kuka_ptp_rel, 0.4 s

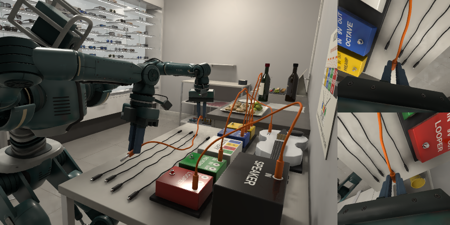R joints 117 29 -108 95 -69 94 -3, 452 -145 930, -6 -17 -98, 90 -44 2, 12. L joints 115 46 -112 75 -82 93 -60, 546 356 932, 4 17 -98, -100 -7 -5, 13. Torso joints 262. Base. Camera 734 -720 1179, -30 93 -22, 95 32 4

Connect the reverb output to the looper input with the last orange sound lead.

R: PTP_REL {A1 4.24, A2 11.27, A3 1.58, A4 9.10, A5 0.56, A6 -7.11, A7 9.30}
R: GRIP(0.0)
L: PTP_REL {A1 0.51, A2 1.39, A3 5.38, A4 5.03, A5 8.92, A6 -1.68, A7 14.78}
L: GRIP(0.1)
SET_torso({t1 1.4})
